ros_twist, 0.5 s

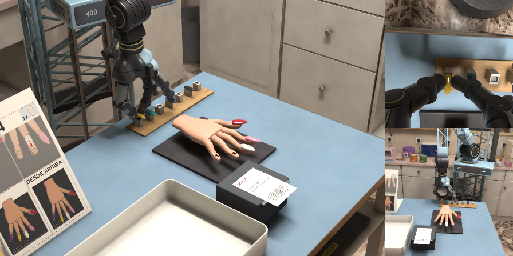R 505 -99 877, -1 2 -100, -29 96 3, 5, tips 0 -16 175, 30 100 175, 0 12 177, -30 99 175. Camera 1779 -735 1751, -71 44 -55, 54 84 -2

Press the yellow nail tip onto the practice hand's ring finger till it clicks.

twist: {linear: {x: 0.000, y: 0.000, z: 0.017}, angular: {x: 0.00, y: 0.00, z: 0.00}}
gripper: {position: 0.000}
thumb: {thumb_x: 0.000, thumb_y: 0.000, thumb_z: 0.000}
index: {index_x: 0.000, index_y: 0.000, index_z: 0.000}
middle: {middle_x: 0.000, middle_y: 0.000, middle_z: 0.000}
ring: {ring_x: 0.000, ring_y: 0.000, ring_z: 0.000}
